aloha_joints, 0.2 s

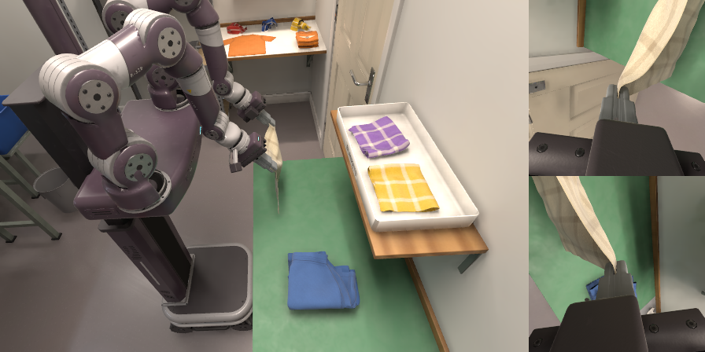R joints -50 -1 71 99 62 -34 -105, 361 3 1015, 64 1 -77, 77 0 64, 2. L joints 11 -18 81 112 -12 -36 -89, 364 221 1016, 65 0 -76, -76 0 -65, 2. Torso joints 839. Base. Camera 371 -630 1653, -4 68 -73, 100 -2 -7
[0.193, -0.318, 1.421, 1.963, -0.210, -0.629, -1.545, 0.02, -0.879, -0.022, 1.232, 1.731, 1.090, -0.586, -1.840, 0.02, 0.839, 0.000, 0.000, 0.000]

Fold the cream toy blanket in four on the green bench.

[0.201, -0.311, 1.431, 1.956, -0.215, -0.640, -1.548, 0.00, -0.878, -0.018, 1.241, 1.723, 1.081, -0.589, -1.832, 0.01, 0.839, 0.000, 0.000, 0.000]
